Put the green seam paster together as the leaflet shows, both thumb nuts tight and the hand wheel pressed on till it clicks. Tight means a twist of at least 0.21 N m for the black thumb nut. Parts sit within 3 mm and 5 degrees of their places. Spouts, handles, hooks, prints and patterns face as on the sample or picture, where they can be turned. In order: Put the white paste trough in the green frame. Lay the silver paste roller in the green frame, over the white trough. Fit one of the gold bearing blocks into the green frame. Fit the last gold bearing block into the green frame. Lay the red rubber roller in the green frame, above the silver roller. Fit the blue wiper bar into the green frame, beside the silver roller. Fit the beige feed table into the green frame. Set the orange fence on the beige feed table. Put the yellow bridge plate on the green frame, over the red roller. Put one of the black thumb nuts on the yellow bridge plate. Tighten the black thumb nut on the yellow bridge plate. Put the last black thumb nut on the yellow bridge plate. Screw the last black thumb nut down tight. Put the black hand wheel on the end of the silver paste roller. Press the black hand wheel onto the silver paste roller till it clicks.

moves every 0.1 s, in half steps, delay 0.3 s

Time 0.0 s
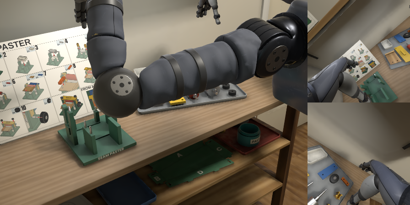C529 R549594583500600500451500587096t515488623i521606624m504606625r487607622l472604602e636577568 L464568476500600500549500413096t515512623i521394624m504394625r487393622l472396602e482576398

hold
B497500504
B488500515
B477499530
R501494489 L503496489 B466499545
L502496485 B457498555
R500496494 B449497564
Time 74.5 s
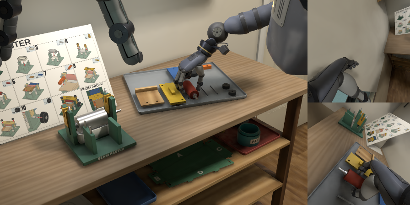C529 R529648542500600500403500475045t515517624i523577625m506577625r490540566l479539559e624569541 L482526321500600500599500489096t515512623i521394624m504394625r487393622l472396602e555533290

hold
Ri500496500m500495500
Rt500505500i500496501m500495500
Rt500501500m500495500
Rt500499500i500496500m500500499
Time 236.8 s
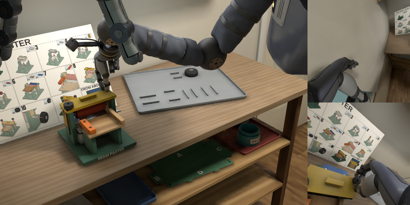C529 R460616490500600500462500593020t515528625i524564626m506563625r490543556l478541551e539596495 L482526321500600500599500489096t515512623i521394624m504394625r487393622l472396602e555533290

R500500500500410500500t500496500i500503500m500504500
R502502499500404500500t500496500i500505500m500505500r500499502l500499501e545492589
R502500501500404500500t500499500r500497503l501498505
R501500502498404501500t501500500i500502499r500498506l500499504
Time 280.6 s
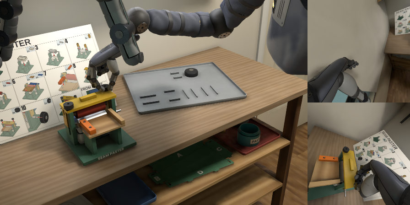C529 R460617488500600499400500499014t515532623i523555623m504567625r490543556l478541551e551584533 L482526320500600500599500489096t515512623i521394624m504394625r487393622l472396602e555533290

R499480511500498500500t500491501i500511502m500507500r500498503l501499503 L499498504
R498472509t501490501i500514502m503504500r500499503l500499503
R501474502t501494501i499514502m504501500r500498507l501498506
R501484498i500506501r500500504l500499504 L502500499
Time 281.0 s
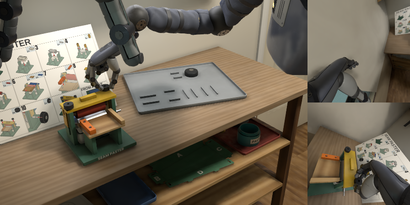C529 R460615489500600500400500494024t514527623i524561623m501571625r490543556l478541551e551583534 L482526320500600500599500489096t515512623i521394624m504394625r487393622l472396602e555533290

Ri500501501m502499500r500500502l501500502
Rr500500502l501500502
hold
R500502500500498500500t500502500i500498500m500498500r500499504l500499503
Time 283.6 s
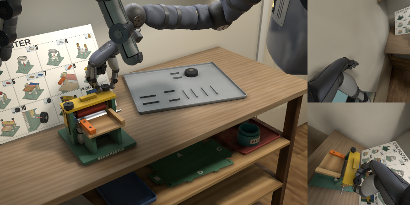C529 R460617490500600500405500470023t515529625i524565626m506567626r490540566l478539559e551580538 L482526320500600500599500489096t515512623i521394624m504394625r487393622l472396602e555533290

Ri497483494m499483493r500500497
R500498500500510500500t503529488r500500497l501501497
R500498500500524500500
R498498501500534500500t505533485i497483494m500482492r500500497
R499498502500540500500t506537482i497481493m500480491r500501497l500500498
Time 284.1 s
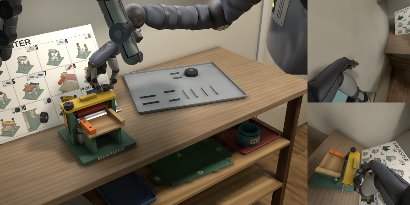C529 R460617490500600500404500472019t514531624i524563625m505566625r490540562l479539556e552580537 L482526320500600500599500489096t515512623i521394624m504394625r487393622l472396602e555533290

R499498504500542500500t507540479i497480492m500477490l500500498
R499498504500542500500m499477489r500501497l500500498
R500498506502534499500l500501498
R502498506502522499500r500501498
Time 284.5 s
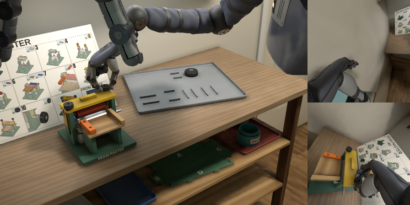C529 R460617489500600499400500500017t514532624i523561625m507566625r490541559l479540553e551584533 L482526320500600500599500489096t515512623i521394624m504394625r487393622l472396602e555533290

R500498508502514499500t510537481i497484493m498477489
R501498510500514500500t511535483i497485494m499478490r500501499l500501499 L502498506
R501498510500514500500t511533484i498487494r499501499 L502498506
R501498510502514499500t511533485i498487495m501479491
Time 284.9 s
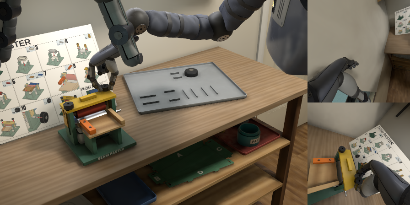C529 R460617489500600500402500517016t511532623i523559625m505566625r490542557l478541551e550587529 L482526320500600500599500489096t515512623i521394624m504394625r487393622l472396602e555533290

R501498510502514499500t511532486
R500498508502514499500t511531486i497488495m498480491
R500498508500514500500t512530487i497489496
R500498508500514500500t512528488i497490496m498480491
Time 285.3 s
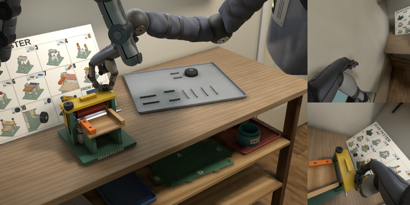C529 R460617489500600500403500526016t511532623i524559625m508567626r490543556l478542551e549588527 L482526320500600500599500489096t515512623i521394624m504394625r487393622l472396602e555533290

R500498508502516499500m500481491 L503498503
R501500502500500500500t511529487i498489496m500480491 L501498504
hold
hold
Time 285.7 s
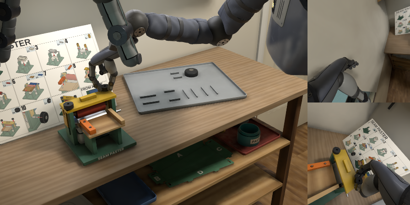C529 R460617489500600500406500535016t512532623i524560625m507567626r489543556l478542551e548589524 L482526320500600500599500489096t515512623i521394624m504394625r487393622l472396602e555533290

hold
hold
R501500504500504500500t511530486i497488495m498479490
R502498506500512500500t512532485m498478490
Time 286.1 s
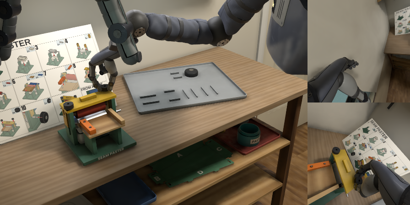C529 R460617489499600499405500532016t513532623i524559625m507567626r489543556l478542551e549589525 L482526321500600500599500489096t515512623i521394624m504394625r487393622l472396602e555533290

R500498508501522498500
R500498508501528498500
R500498508502526499500t511533484i497487495m498478489
R502498508500516500500
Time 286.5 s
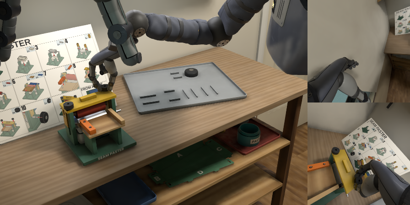C529 R460617489500600499408500539016t514532624i524559625m507566626r489543556l478542551e548590523 L482526320500600500599500489096t515512623i521394624m504394625r487393622l472396602e555533290

R502498508500508500500 L503498503
hold
Rt512533484i497488495
R502498508502506499500
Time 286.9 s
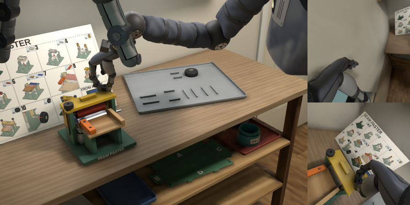C529 R459617489500600499412500548016t514532624i524559625m507567626r489543556l478542551e547591520 L481526320500600500599500489096t515512623i521394624m504394625r487393622l472396602e555533290

R502498508502516499500
R502498508500528500500
R502498508500536500500
R502498508500536500500
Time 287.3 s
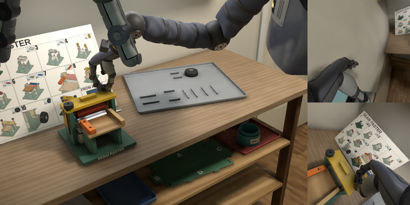C529 R459617489500600500414500550016t514532624i524559625m507566626r489543556l478542551e546591519 L482526320500600500599500489096t515512623i521394624m504394625r487393622l472396602e555533290

R503498510501534498500
R509498510501530498500t496524488i498486494m498479491
R513498503500520500500t494513494m499483493
Rt493511495i499488496m499484494
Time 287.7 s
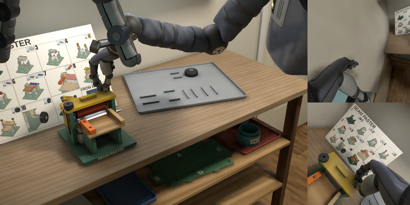C529 R458617489499600500427500569000t526551617i522556623m507563624r489543556l478542551e543592513 L481526320500600500599500489096t515512623i521394624m504394625r487393622l472396602e555533290

Rt493508497i499489496m499485494
R515498502t492502500i499492497m498488495
Rt492499502i498493498m498489496r500501500
R511500503t491495503i499495499m499492497r500500502l500499501
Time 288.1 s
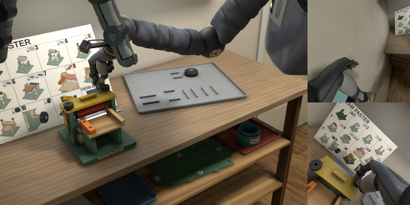C529 R458617490499600499435500576000t526551617i524557625m507562625r489543556l478542551e542593511 L481526320500600500599500489096t515512623i521394624m504394625r487393622l472396602e555533290

R507498502t490488505i500499500m499496499r500499503l501498505
R504494501t489483505i501502500m500499499r500498508l500499506
R504486501t489483505i500503500r500499505l501498507
R504478499t488483505e489490505
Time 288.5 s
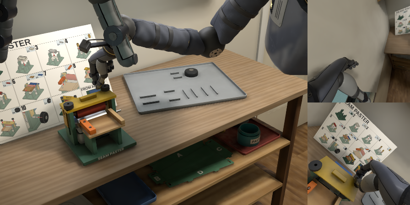C529 R457616490499600500436500577000t526549619i523558625m507561626r490542558l478541552e541592511 L481526320500600500599500489096t515512623i521394624m504394625r487393622l472396602e555533290

R506478500t487485504r500500502
R505484503t488491501
Rt499499500r500500502l500500501
Rt503503500
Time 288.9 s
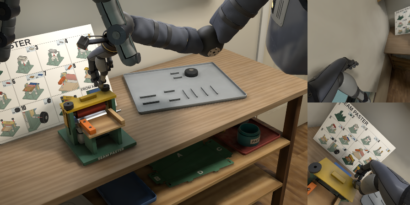C529 R458612490499600500436500577014t515532625i524561625m507561625r490541563l479539559e539591511 L482526320500600500599500489096t515512623i521394624m504394625r487393622l472396602e555533290

R499500498t504504500r500499501
Rr500499501
hold
hold
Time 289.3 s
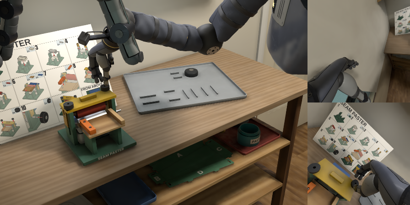C529 R458612490500600500436500577015t514531625i523561625m507561625r490541565l478539560e539591511 L482526321500600500599500489096t515512623i521394624m504394625r487393622l472396602e555533290

R499498498
hold
hold
hold
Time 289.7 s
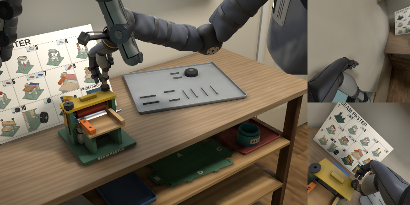C529 R458612490500600500436500577014t515532625i523561625m507561625r490540566l478539560e539591511 L482526321500600500599500489096t515512623i521394624m504394625r487393622l472396602e555533290

hold
R509500502500484500500t500493500i500508500m500508501
R516498504500466500500t500490500i500510500m500511501
R514500505499440498500m500509500
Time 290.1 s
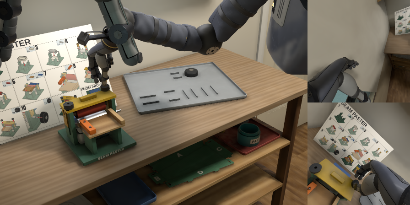C529 R458611489500600500435500576014t515532625i523561625m507561625r490540566l478539560e539591511 L482526321500600500599500489096t515512623i521394624m504394625r487393622l472396602e555533290

R505500503500418500500
R502500501500408500500
R501498502500406500500e531460576
R500498500498406501500
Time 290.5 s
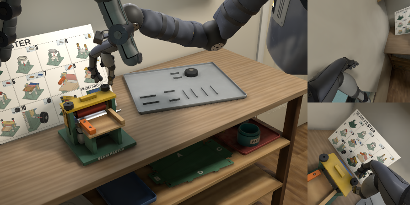C529 R460611490500600500410500543033t515523625i524571625m507571625r490540566l478539560e546589522 L482526321500600500599500489096t515512623i521394624m504394625r487393622l472396602e555533290

R500500500498406501500
R498500501498406501500
R499498502498414501500
R499498502498446501500
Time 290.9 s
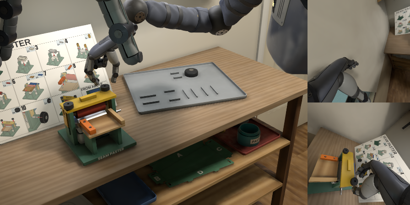C529 R460612490501600501406501466034t515522625i524571625m507571625r490540566l478539560e550580536 L482526321500600500599500489096t515512623i521394624m504394625r487393622l472396602e555533290

R498498501498480501500
hold
hold
R502510499
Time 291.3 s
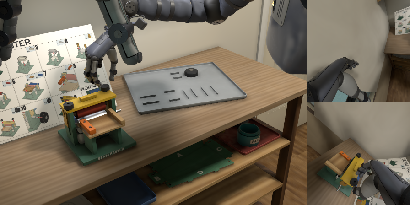C529 R460611490500600500422500437034t515522625i524571625m507571625r490540566l478539560e548575540 L482526321500600500599500489096t515512623i521394624m504394625r487393622l472396602e555533290

R501520498
R501524498
R500522500
R500514500
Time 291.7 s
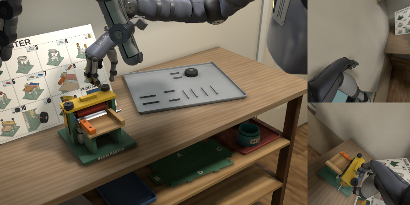C529 R460613490500600500422500437034t515522625i524571625m507571625r490540566l478539560e549576539 L482526321500600500599500489096t515512623i521394624m504394625r487393622l472396602e555533290

R500506500
hold
hold
hold
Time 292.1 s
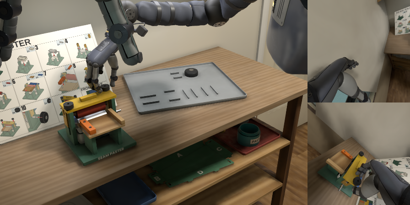C529 R460616490500600500422500437034t515522625i524571625m507571625r490540566l478539560e549577539 L482526321500600500599500489096t515512623i521394624m504394625r487393622l472396602e555533290

Rt500508500i500491500m500492500
Ri500489500m500489500
Ri500494500m500495500
Rt500503499
Rt502519494i499493497m499493496r500500499l501501499
Rt504534486i498484494m499484493r500500497l501500497
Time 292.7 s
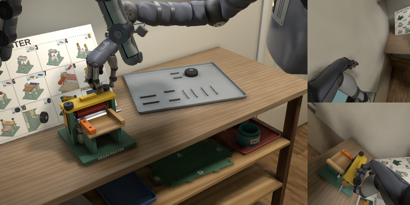C529 R460616490500600500422500437023t515527625i524564626m507565626r490540566l478539560e549577539 L482526321500600500599500489096t515512623i521394624m504394625r487393622l472396602e555533290

Rt506543478i497479491m499479489
Rt504535484i497483493m499483492r500500497l501500497
R499498498500508500500t502531487i497485495m499484493r500500497l501501497
R499498498500520500500t502535484i496484494m498482492
R500498500500530500500t502534485m499483492r500500497l500500498
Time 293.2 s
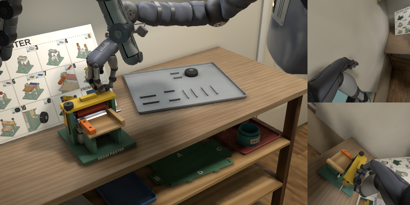C529 R460617490500600500422500437018t517531624i525562625m508565625r490540563l479539557e549577539 L482526321500600500599500489096t515512623i521394624m504394625r487393622l472396602e555533290

R498498501500538500500t502529488i497487495m499485493r500501497l500500498
R498498501500542500500l500500498
R499498502500542500500t506531487i498487495m499483493r500501498l500501498
R497498503500540500500t508535484i498485494m498481491r500501498
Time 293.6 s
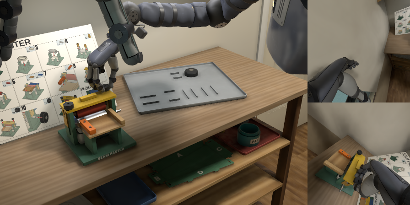C529 R460617489500600500411500455018t513531624i523561625m507565625r490540559l479540554e551579538 L482526321500600500599500489096t515512623i521394624m504394625r487393622l472396602e555533290

R497498503502540501500t511538481i497484493m498478489l500501499
R497498505502534501500t512540479m498477488r500501499l500501499
R496498507500522500500t514539480r500501499
R498498507500516500500t515539480
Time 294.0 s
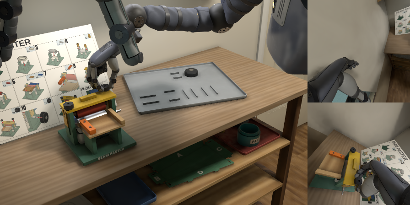C529 R460617489500600500401500483016t508532623i524558624m507566625r490541557l478541552e552583534 L482526320500600500599500489096t515512623i521394624m504394625r487393622l472396602e555533290

R498496507502514499500t516538481i498487495m493477489r499501499
R498496507502514499500t517536482i498488495m493478489
R498498507502514499500t518534484i498490496m496478490
R498496507500510500500m503480491
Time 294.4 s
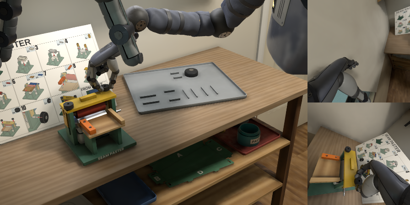C529 R460617489500600499400500496015t507532623i523558624m512566625r490542556l478541551e552585532 L482526320500600500599500489096t515512623i521394624m504394625r487393622l472396602e555533290

R497498505500506500500
Rt517533484i497489495
hold
Rt517532485
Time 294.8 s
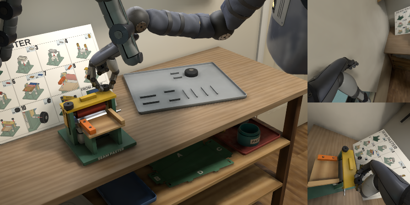C529 R460617489500600499400500503016t509532623i525559624m505566625r489543556l478541551e552586531 L482526321500600500599500489096t515512623i521394624m504394625r487393622l472396602e555533290

R499498502500498500500t509517495i498494498m500489496
R499498502500492500500t499500500i499500500m499500500
R499498502502488499500t499499500i500502500m500501500
R499498504502488499500t500498500i500503500m500502500
R501492504500490500500t501498500i500504500m500504500
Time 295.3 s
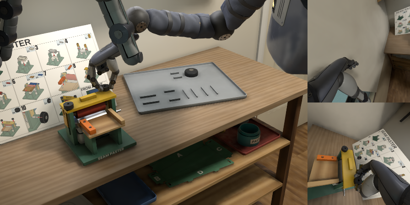C529 R460617489500600500400500502017t510531623i525559624m506567625r489543556l478541551e552586531 L482526321500600500599500489096t515512623i521394624m504394625r487393622l472396602e555533290

R501482502t502492500i500508501m500508500r500499502l500499501
R500476500t504491500i500510501m500506500r501497503l501497503
R500476500t504494501i499508501m501501500r500498506l501498505
R500482500t503498500r500499504
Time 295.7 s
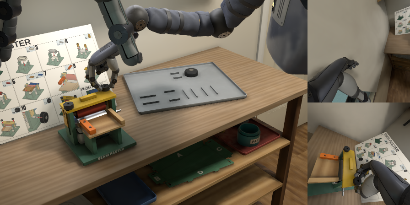C529 R460615490500600500400500494024t509528624i525564624m505570626r489543556l478541551e551584533 L482526321500600500599500489096t515512623i521394624m504394625r487393622l472396602e555533290

Rt502501500i499501500r500500503
Ri499500500r500500502l500500502
Rr500500502
Rr500500502l500500502
